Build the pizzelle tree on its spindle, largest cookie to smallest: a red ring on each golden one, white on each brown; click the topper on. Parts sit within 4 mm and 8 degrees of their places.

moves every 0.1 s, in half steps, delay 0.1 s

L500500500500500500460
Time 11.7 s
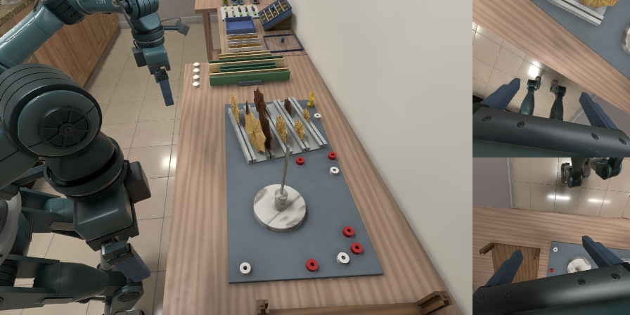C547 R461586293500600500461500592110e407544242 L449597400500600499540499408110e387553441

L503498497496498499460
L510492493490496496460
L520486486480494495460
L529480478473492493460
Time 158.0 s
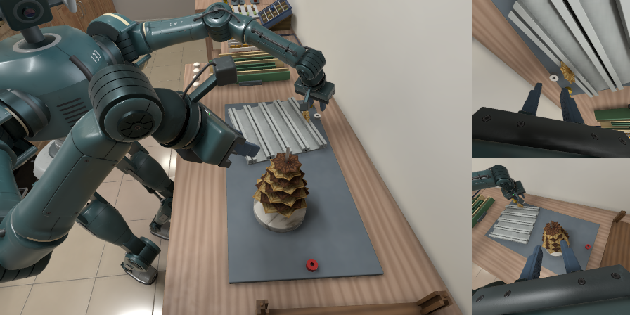C547 R501578328557570543560500420034e416588290 L564638435531588537423500564035e485575455

hold
L501502501
hold
hold
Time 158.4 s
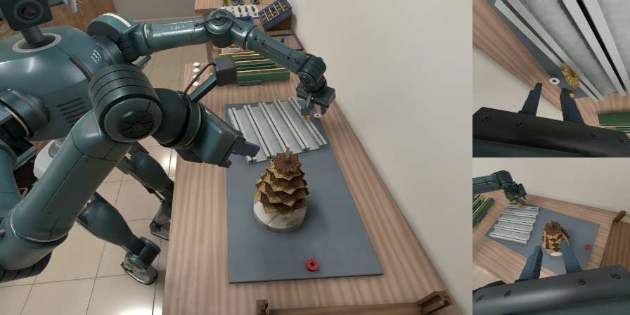C547 R501578328557570543560500420034e416588290 L566642437531587537423500564035e486578455

hold
L503504514
L506510528
L510524535
L513534532
L514536525
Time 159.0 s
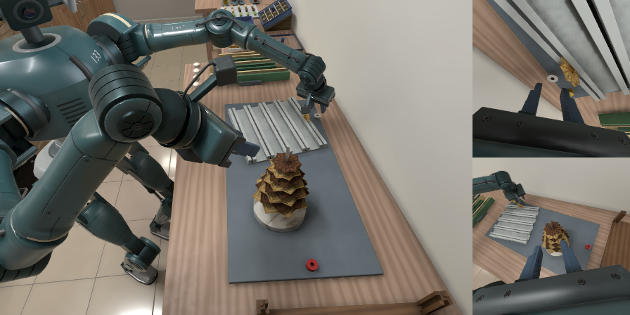C547 R501577328557570543560500420034e416588290 L567646442531588537423500564035e486581457

L512532517
L506520506
hold
hold
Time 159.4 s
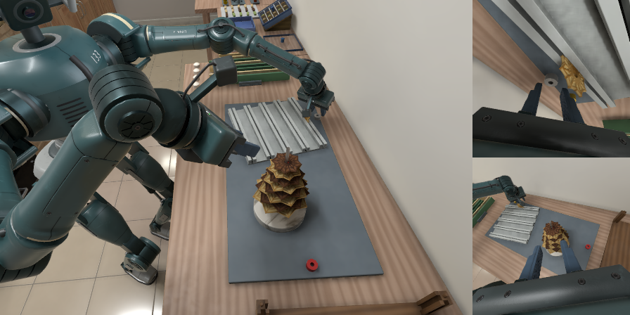C547 R501578328557570543560500420034e416588290 L569651445531588537423500564035e486584456

hold
L501502501
L501506501
L500510500
L499512499
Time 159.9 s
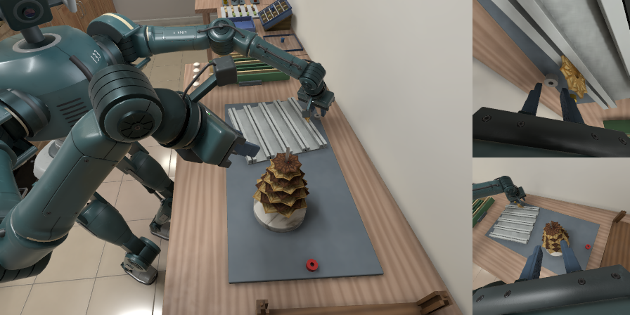C547 R501578328557570543560500420034e416588290 L569652446531588537423500564035e486585456

L500512500
L500510500
L500510500
L500512500
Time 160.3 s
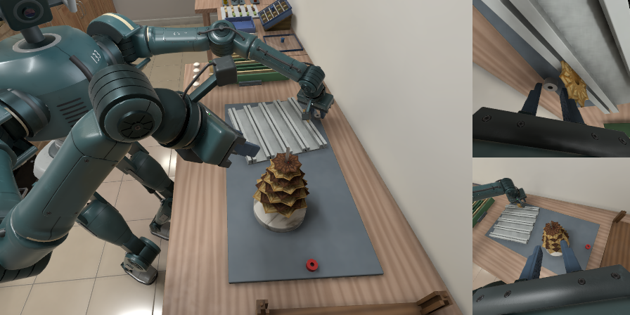C547 R501578328557570543560500420034e416588290 L569654445531588537423500564035e486586456

Re501500499 L500512500e500502489
L500510500
L500512500
L500502500
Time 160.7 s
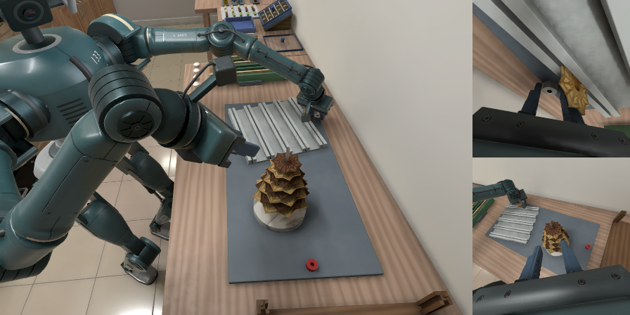C547 R501578328557570543560500420034e416588290 L569656445531587537423500564035e486586454

hold
hold
hold
hold
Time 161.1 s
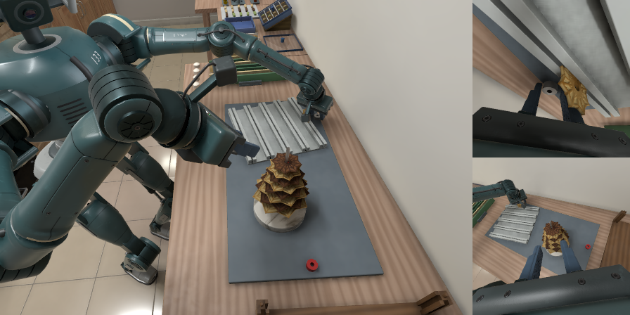C547 R501577328557570543560500420034e416588290 L569656445531587537423500564035e486586455

hold
L500498500
L500496500499498501487
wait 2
L500500500500500500495
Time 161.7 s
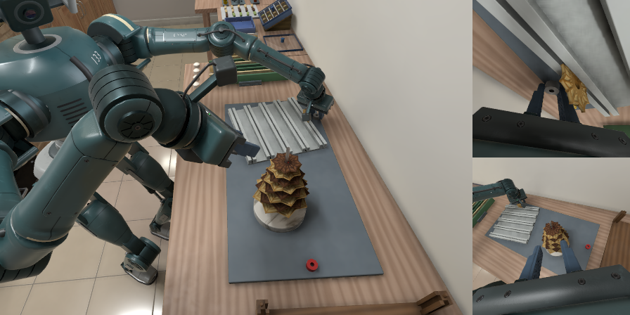C547 R501577328557570543560500420034e416588290 L569655445530588537423500564024e486586454

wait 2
L494482492
L487462482
L478434471501502499500
L473418459501504501500
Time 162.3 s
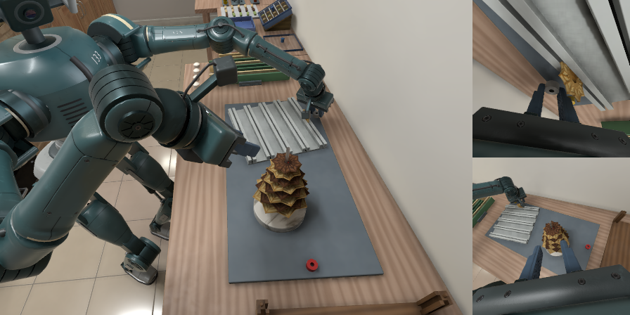C547 R501578328557570543560500420034e416588290 L567650443531588537423500564024e486583456

L472406448501510501500
R500502500 L477406438500514500500
L483408428500520500500
L488414421500526500500
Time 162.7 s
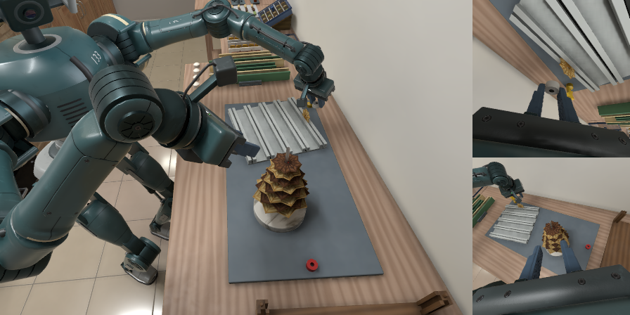C547 R501578328557570543560500420034e416589290 L562628429534587534430500571024e484570456

L495420414500532500500
L497426411500536500500
L500428408500538500500e489472448
L500432408500540500500e488474444
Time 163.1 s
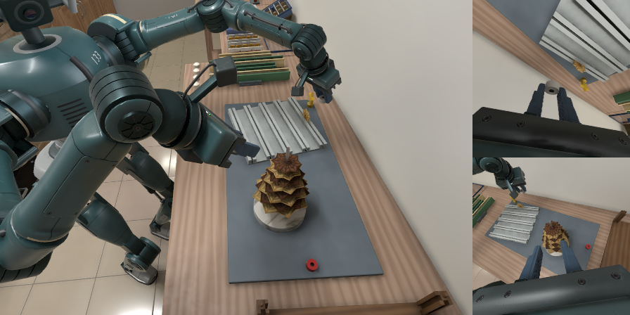C547 R501578328557570543560500420034e416589290 L561614413540588526447500585024e483565450

L494434405500540500500
L486438405500540500500
L475442406500540497500
L465448404500540497500
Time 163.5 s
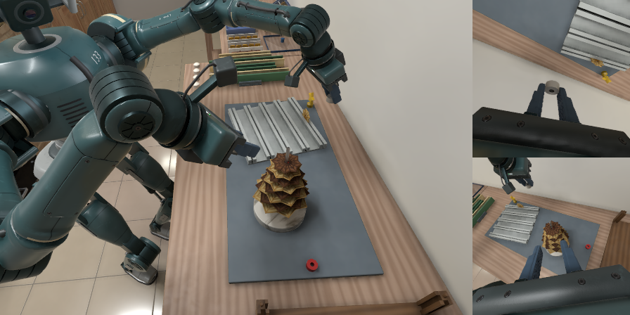C547 R501578328557570543560500420034e416588290 L559600394546588513473499596024e480561439

L453454404500540500500
L444460406500538500500e481474473
L432466409500536500500e480472483
L422474411500536500500e483474486
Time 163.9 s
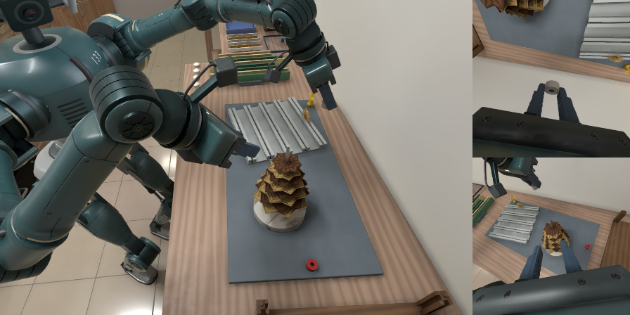C547 R501578328557570543560500420034e416589290 L547590371548588498505499600024e476555431

L414482416500534500500
L411488422500532500500
L413494426499530501500
L418502432499528501500
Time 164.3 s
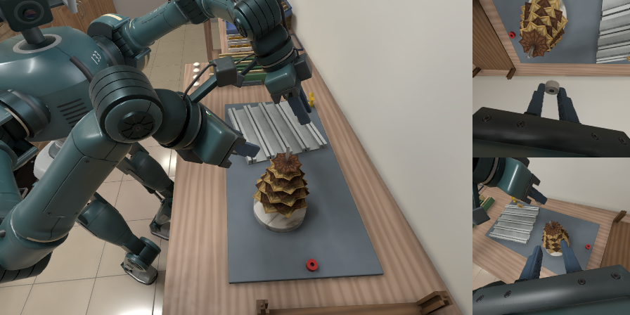C547 R501578328557570543560500420034e416588290 L531587356547587488526499597024e474551430

L437514450500520500500e493494490
L460522469500512500500e496496493
L484516487
L496506496
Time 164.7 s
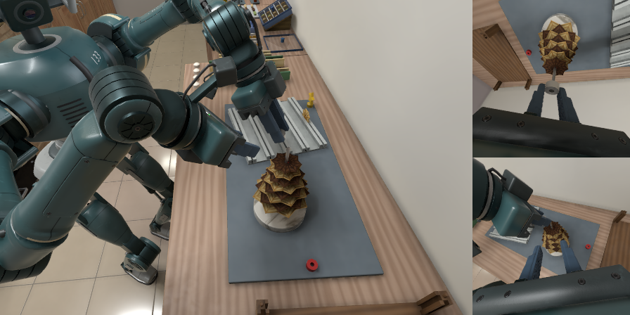C547 R501578328557570543560500420034e416589290 L520590347545587482538499593024e472550428

L500502500
L500500500500502500500
hold
hold
hold
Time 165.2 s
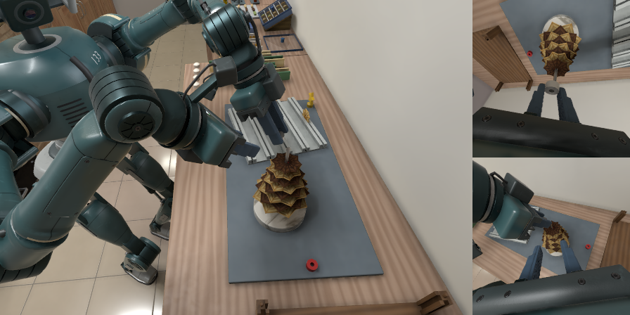C547 R501578328557570543560500420034e416589290 L520591347545588481539500592024e472551428

L504504501
L508506500
L510506498
L508506497
L508506500
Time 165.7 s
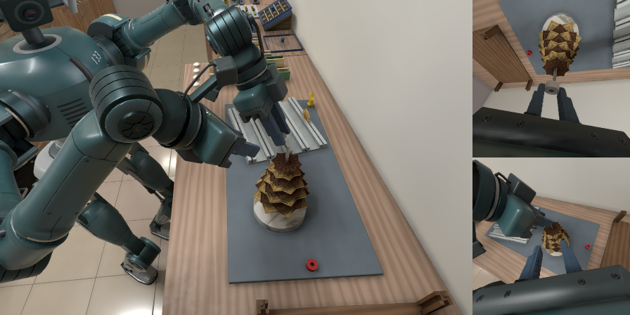C547 R501578328557570543560500420034e416589290 L521591347545588481539500592024e473551428

L508506500
L508506500
L508508497
L510508498
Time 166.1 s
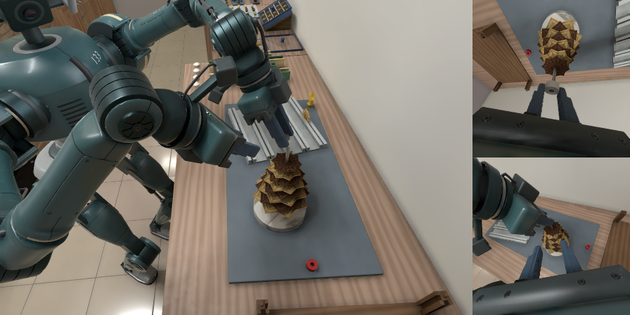C547 R501578328557570543560500420034e416589290 L523593347545588481539500592024e473553427

L510506498
L508506500
L507508498
L506508500
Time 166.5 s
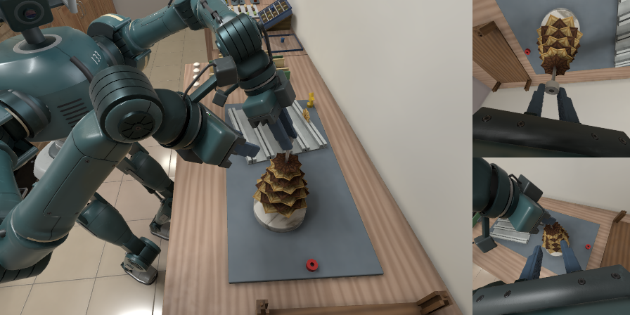C547 R501578328557570543560500420034e416589290 L525594346545588481539500592024e473554426

L504510499
L503510500
L500510500
L500510500
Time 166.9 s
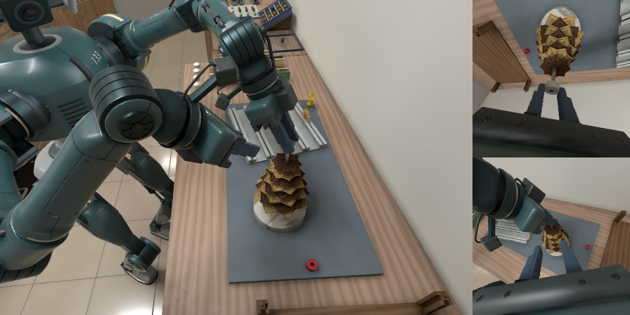C547 R501578328557570543560500420034e416589290 L525596346545588481539500592024e474555426

L500510500
hold
L500502500
hold
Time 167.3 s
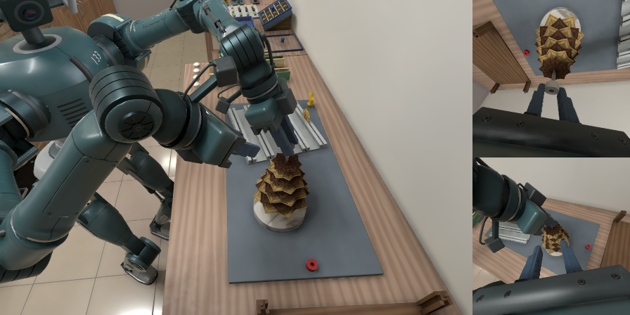C547 R501578328557570543560500420034e416589290 L525598346545588481539500592024e474556426

hold
L500512500
L500522500
L500532500
L500534500
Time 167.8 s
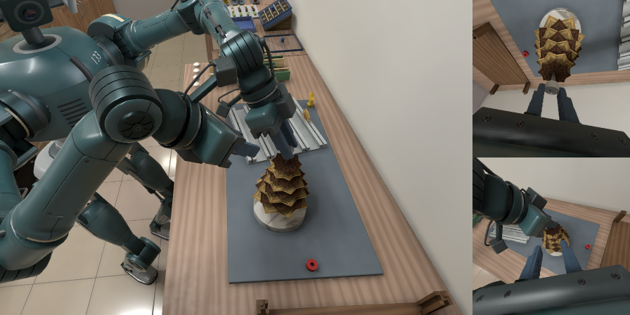C547 R501578328557570543560500420034e416589290 L525601346545587481539500592024e475557427

L500530500
L501520501
L500512500
hold
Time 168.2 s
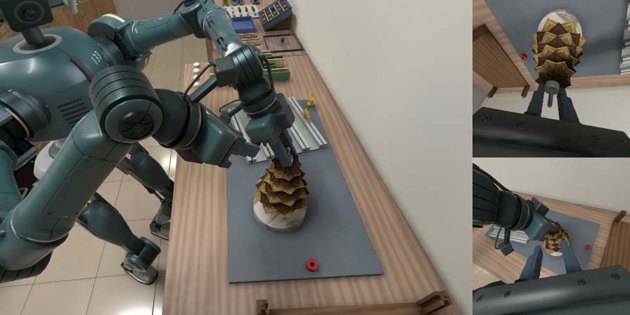C547 R501578328557570543560500420034e416589290 L526607346545588481539500592024e476559427

hold
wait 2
R507516496500506500500 L500500500500500500510
R514534488500512500500 L497498500e496490501
R524560478500520500500 L485490507
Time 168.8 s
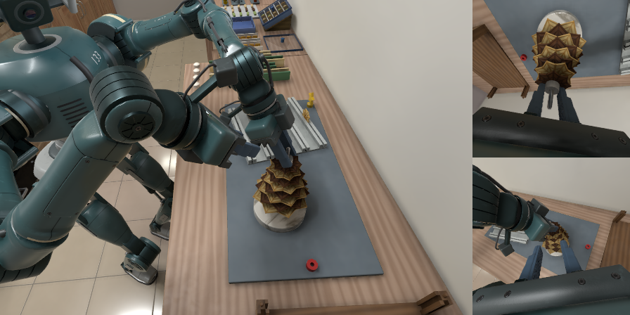C547 R502580328558570541558500419034e415590289 L525607346545588481539500592032e476559427

R532578473500528500500 L465480516500498500490
R535592470500532500500 L445464533497494503500
R536594468501532499500 L436454546497490506500
R538596467501530499500 L447454557493480510500
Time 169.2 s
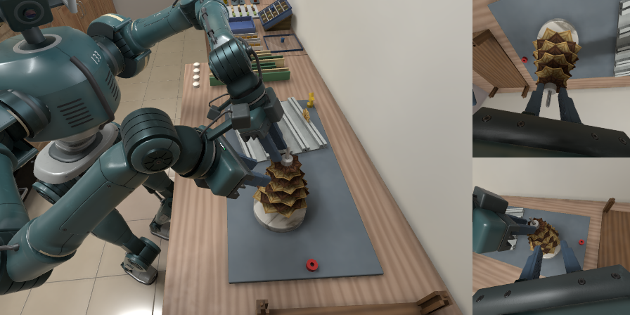C547 R508594323564570531543500410034e413597288 L519603350545588482537501593024e476554433

R539598466500530500500 L466462564489472514500e495468562
R539596466500528500500 L491472564487466516500
R538596467500524500500 L504478559487464516500
R538596467500522500500 L508484552488466519500
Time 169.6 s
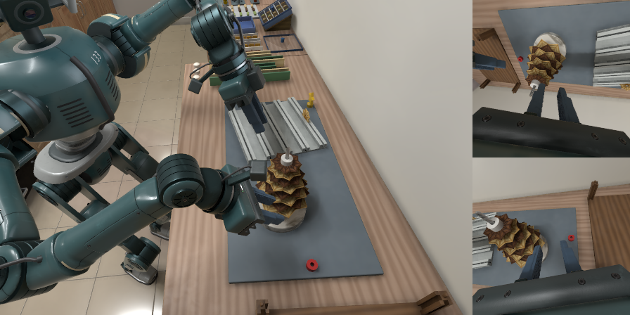C547 R516614315570570517523500403034e411606289 L511595362541590483519510598024e475548445

R538596467500520500500 L509484551488466519500
R538590467499518499500 L512484551487466516500
R536582471499516499500 L511484549487466516500e498496540
R532564481 L509486548487466516500e496496538
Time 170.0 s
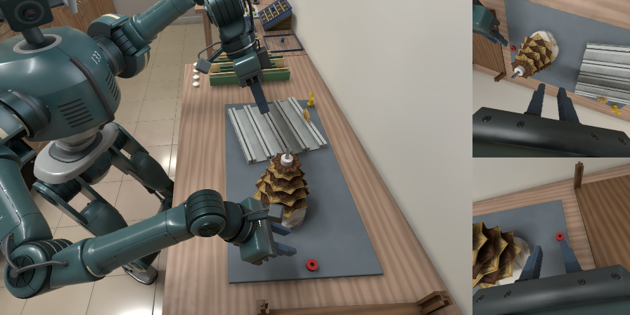C547 R524634308571570506509500400034e413613293 L513591373534593484493520598024e476548454

R527542493500504500500 L509484548487466516500e496498538
R514522497500502500500 L511486549487466516500e496502538
R504506499 L511484549487466516500
L509484548487466516500
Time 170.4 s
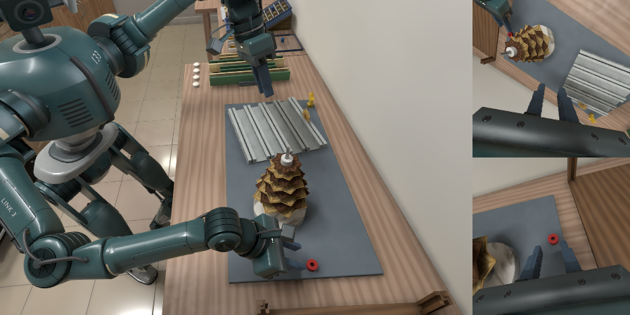C547 R529644306572570503504500400034e416615298 L515588383528595483466526590024e475548463

L511484547486466514500
L512486548487466516500
L512486551487466516500
L513490549487466516500
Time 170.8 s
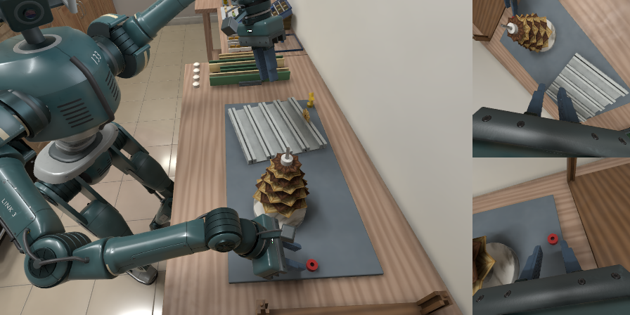C547 R529644306572570503504500400034e416615298 L517585393522595480442529576024e474549471

L518498551487466516500e492506537
L523508551487466516500
L528516552486466514500
L533528552487466516500
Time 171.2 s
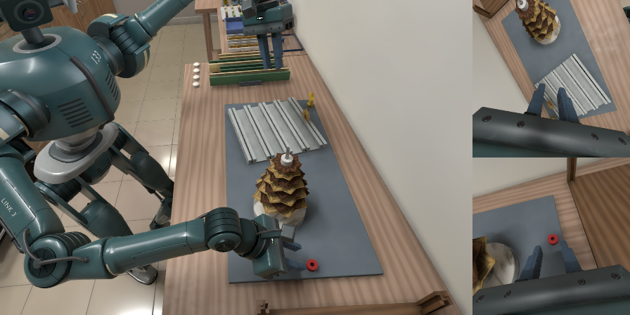C547 R529644306572570503504500400034e416615298 L521584404517596476422528556024e473551478

L538538553487466516500
L543546553487466516500
L546554553486466514500e499530530
L552564553486466514500
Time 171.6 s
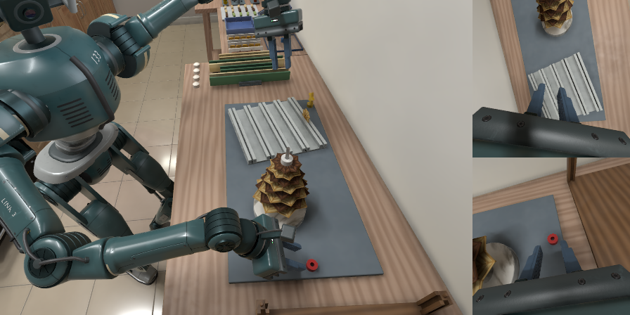C547 R529644306572570503504500400034e416615298 L528591415513595470408522532024e473557486

L554572553487466516500
L557578553487466516500
L559582552487466516500
L557584550487466513500
